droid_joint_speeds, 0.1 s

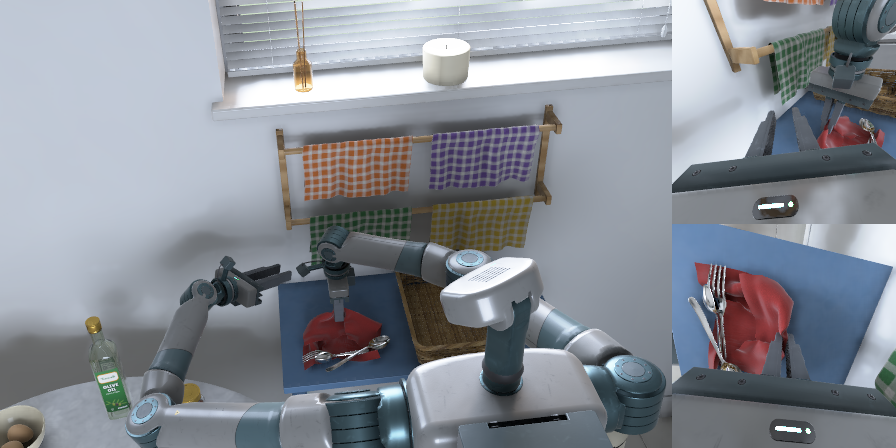R joints 86 -21 -92 40 81 -83 -29, 689 223 38, 13 0 -99, 99 0 13, 8. L joints 44 64 -39 91 124 -41 -55, 723 361 169, 61 -73 -30, -77 -64 0, 31. Torso joints 611. Base. Camera -752 311 1364, 81 -5 -58, -10 -99 -5

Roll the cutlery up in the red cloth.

[-0.03, -0.07, -0.03, -0.16, -0.06, 0.03, -0.11, 0.95, 0.00, 0.00, 0.00, 0.00, 0.01, 0.00, -0.01, 0.76, 0.000, 0.000, 0.000, 0.00]
